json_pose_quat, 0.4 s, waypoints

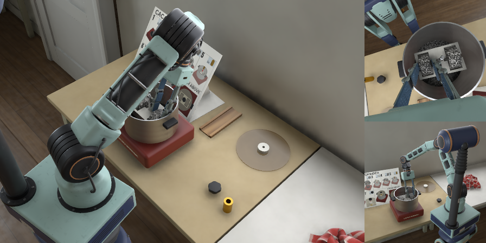R 446 78 181, -44 11 -89, 24 97 1, 41. Base. Camera -314 -543 1160, 56 39 -73, 58 -82 0
{"arm": {"position": [0.446, 0.078, 0.181], "rotation": [0.229, -0.116, -0.966, -0.032], "gripper": 0.041}, "base": [0.000, 0.000, 0.000]}

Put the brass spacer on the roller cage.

{"arm": {"position": [0.445, 0.072, 0.246], "rotation": [0.231, -0.105, -0.967, -0.026]}}
